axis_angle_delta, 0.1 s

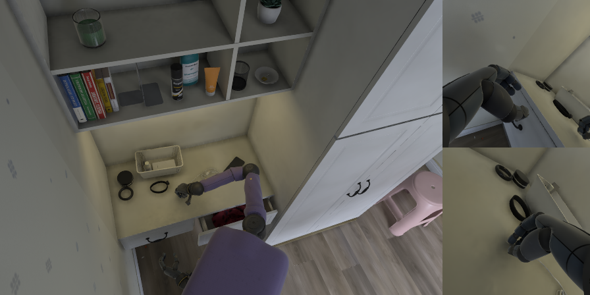R 517 -355 37, -3 0 -100, 99 -14 -3, 0, tips 17 32 105, 26 48 106, 7 48 106. L 400 -27 62, 54 -82 -21, -84 -55 0, 36, tips 17 -15 106, 26 -66 107, 7 -66 107. Camera 118 291 1688, 18 -53 -83, -89 -44 9

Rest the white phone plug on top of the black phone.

right position: -0.4 -0.1 0.0; rotation: 0.02 0.02 1.00 1.8; gripper: 0.0; thumb: 0.2 1.9 -0.7; index: 0.0 -1.2 -0.6; middle: 0.0 -0.6 -0.3
left position: 0.0 0.0 0.0; gripper: 3.6; thumb: 0.0 0.0 0.0; index: 0.0 0.0 0.0; middle: 0.0 0.0 -0.1
